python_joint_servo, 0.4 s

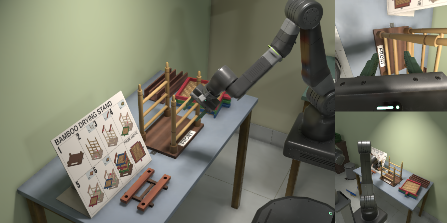R joints -46 31 101 -44 28 -8, 521 305 228, 53 8 -84, 85 -3 53, 56. Torso joints 491. Base. Camera -87 1632 1253, 39 -72 -57, -88 -47 -1
arm.servo_j([-0.800, 0.547, 1.763, -0.768, 0.486, -0.134])
arm.gripper.move(0.056)
torso.move(0.491)
base.move(0.000, 0.000, 0.000)

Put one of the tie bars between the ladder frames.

arm.servo_j([-0.894, 0.683, 1.546, -0.361, 0.533, -0.381])
